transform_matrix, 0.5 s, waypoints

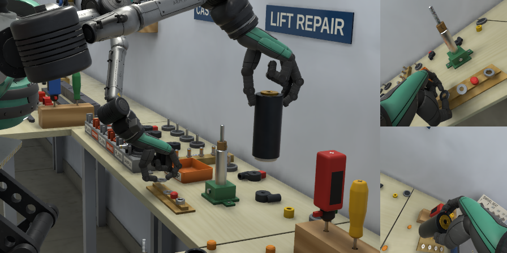R 609 -180 324, 1 -2 -100, 99 16 1, 44, tips 16 17 124, 24 76 125, 6 77 125, -10 43 56, -22 41 51. L 403 204 30, 9 -6 -99, -91 -40 -6, 11, tips 17 -28 107, 18 -65 108, 7 -44 67, -10 -42 59, -22 -40 54. Camera 444 -1297 535, 2 97 -23, 100 -1 2
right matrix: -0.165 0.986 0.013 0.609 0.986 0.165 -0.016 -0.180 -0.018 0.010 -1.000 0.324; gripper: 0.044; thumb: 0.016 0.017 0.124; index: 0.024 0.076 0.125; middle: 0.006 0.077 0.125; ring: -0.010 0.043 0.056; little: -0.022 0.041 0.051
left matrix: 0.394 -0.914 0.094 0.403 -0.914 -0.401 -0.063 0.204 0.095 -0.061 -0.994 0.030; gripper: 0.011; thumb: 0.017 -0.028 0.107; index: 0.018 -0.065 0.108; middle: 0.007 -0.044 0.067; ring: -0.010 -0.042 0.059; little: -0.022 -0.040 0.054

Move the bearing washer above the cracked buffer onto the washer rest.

right matrix: -0.165 0.986 0.015 0.608 0.986 0.165 -0.015 -0.180 -0.017 0.013 -1.000 0.327; gripper: 0.029; thumb: 0.017 0.042 0.118; index: 0.023 0.065 0.123; middle: 0.007 0.064 0.122; ring: -0.010 0.044 0.056; little: -0.021 0.041 0.052
left matrix: 0.395 -0.914 0.095 0.404 -0.914 -0.401 -0.063 0.204 0.095 -0.062 -0.993 0.013; gripper: 0.000; thumb: 0.017 -0.029 0.105; index: 0.018 -0.059 0.106; ring: -0.010 -0.042 0.058
